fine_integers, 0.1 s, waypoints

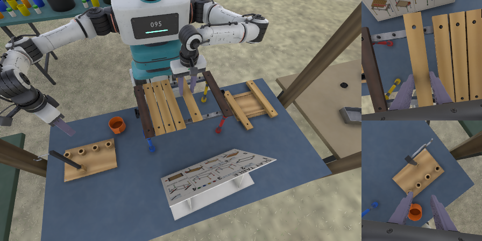R 474 -433 252, -1 0 -100, -74 -68 1, 46. L 406 75 261, 0 1 -100, 5 -100 -1, 40. Base. Camera 880 -90 854, -48 15 -86, 25 97 3
47442,-43292,25236,28709,-12606,-137,4634,40562,7476,26145,-31330,-842,-15,3988,0,0,0

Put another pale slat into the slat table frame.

47423,-43211,25249,28712,-12652,-172,4634,40635,5230,25928,-31400,-847,-88,3294,19,2,2
